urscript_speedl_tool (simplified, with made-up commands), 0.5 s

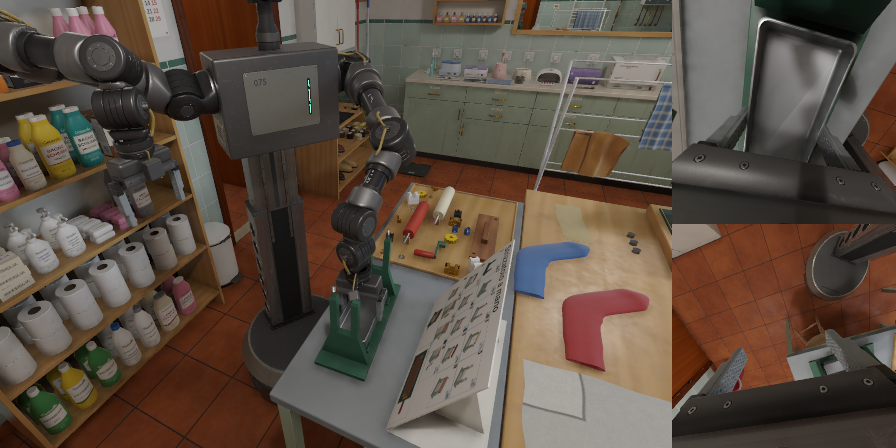R -395 382 660, 0 100 0, 51 0 86, 110. L 51 731 676, 8 100 -4, -92 9 39, 90. Base. Camera 1614, -1 55 83, 100 3 0

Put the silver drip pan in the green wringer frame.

right: speedl(in_tool([0.000, 0.000, 0.000, 0.00, 0.00, 0.00]), a=5)
right: rq_move(0)
left: speedl(in_tool([0.001, -0.002, 0.011, -0.14, 0.01, 0.00]), a=5)
left: rq_move(63)
set_base([0.000, 0.000, 0.000])
